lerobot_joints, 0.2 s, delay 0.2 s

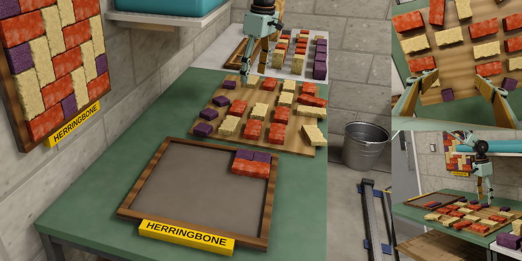R joints 30 43 84 1 51 -10, 806 -434 115, 4 -1 -100, 34 94 1, 119. Torso joints 29. Base. Camera 621 846 622, 27 -81 -52, -95 -32 1
{"j1.pos": 29.5, "j2.pos": 42.9, "j3.pos": 84.4, "j4.pos": 1.1, "j5.pos": 50.6, "j6.pos": -10.0, "grip.pos": 68, "t1.pos": 28.8, "forward.pos": 0.0, "left.pos": 0.0, "turn_left.pos": 0.0}

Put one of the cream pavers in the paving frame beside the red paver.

{"j1.pos": 34.3, "j2.pos": 48.2, "j3.pos": 73.7, "j4.pos": 1.6, "j5.pos": 54.6, "j6.pos": -28.1, "grip.pos": 68, "t1.pos": 28.7, "forward.pos": 0.0, "left.pos": 0.0, "turn_left.pos": 0.0}
